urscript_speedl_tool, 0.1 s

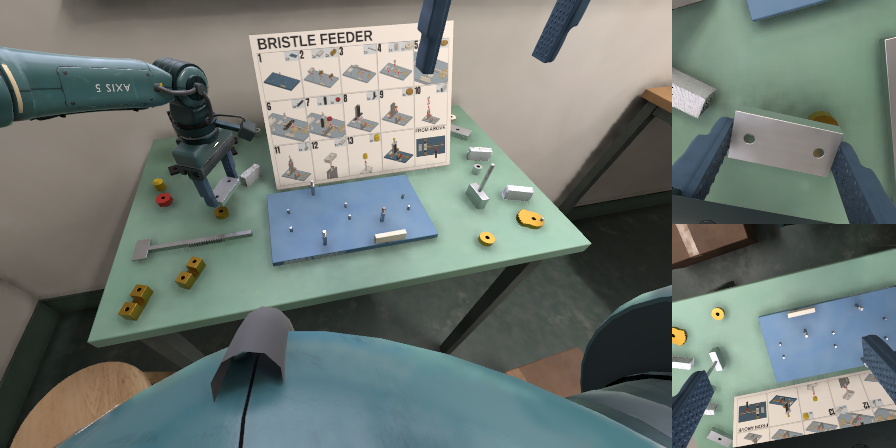R 139 101 289, 0 100 0, -98 0 -21, 110. L -232 405 439, 0 100 0, -26 0 -96, 72. Base. Head -12 50. Camera 1258, 0 77 64, 100 0 0

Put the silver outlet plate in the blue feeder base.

speedl(in_tool([0.000, 0.000, 0.000, 0.00, 0.00, 0.00]), a=5) # right
rq_move(0) # right
speedl(in_tool([0.189, 0.066, -0.001, 0.01, -0.01, -0.71]), a=5) # left
rq_move(112) # left
set_base([0.000, 0.000, 0.00])
set_head([0.00, 0.00])
